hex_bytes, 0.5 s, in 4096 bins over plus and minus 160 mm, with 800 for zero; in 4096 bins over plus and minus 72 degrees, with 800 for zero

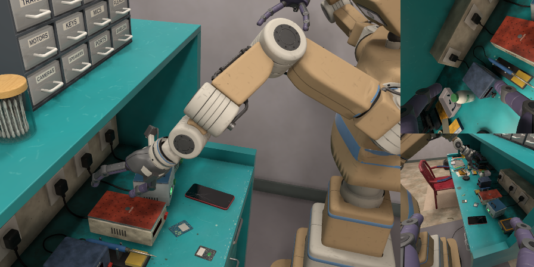R 257 334 1230, -43 49 -75, -85 5 52, 126, tips 0 -74 146, 0 74 147. L -176 540 683, -69 69 22, 71 59 37, 79, tips 0 49 147, 0 -46 147. Camera 830, 1 51 86, 100 -1 0

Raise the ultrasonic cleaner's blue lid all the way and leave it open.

8047FC80380080080000080080080080080080076D6BFA6787C7DC8105DC800800800800800800
